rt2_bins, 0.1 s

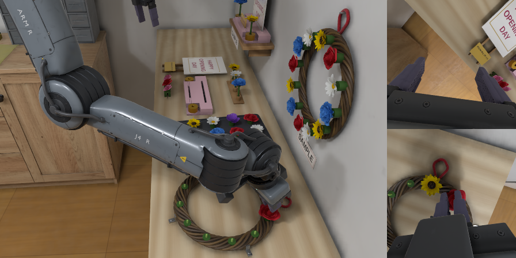R 425 -533 69, 38 5 -93, 13 -99 0, 13. L 445 404 175, 14 -7 -99, 27 -96 11, 94. Base. Camera 74 -872 644, 32 71 -62, 91 -41 0

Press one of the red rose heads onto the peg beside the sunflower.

0 122 142 132 128 128 124 111 128 128 128 128 128 128 0 128 128 128
